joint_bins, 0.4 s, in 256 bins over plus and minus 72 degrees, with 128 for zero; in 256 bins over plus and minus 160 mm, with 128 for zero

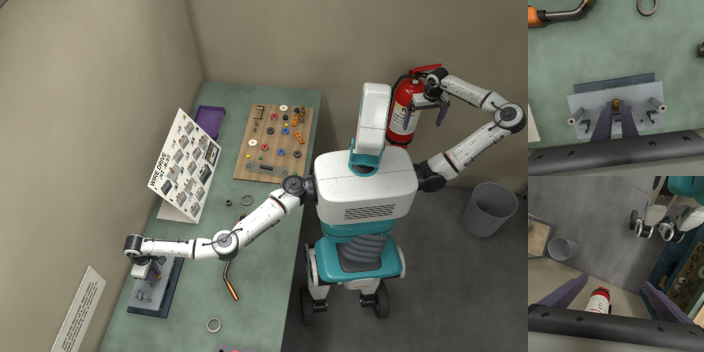R joints -16 128 24 112 -55 81 -148, 382 -336 219, 0 0 -100, 0 100 0, 128. L joints 90 130 -84 48 86 -94 -7, -112 790 96, 0 0 -100, -97 25 0, 16. Torso joints 304. Base. Camera -770 321 1600, 58 1 -82, -8 -99 -7

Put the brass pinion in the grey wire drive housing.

128 128 128 128 128 128 128 255 128 128 128 128 128 128 129 55 128 128 128 128
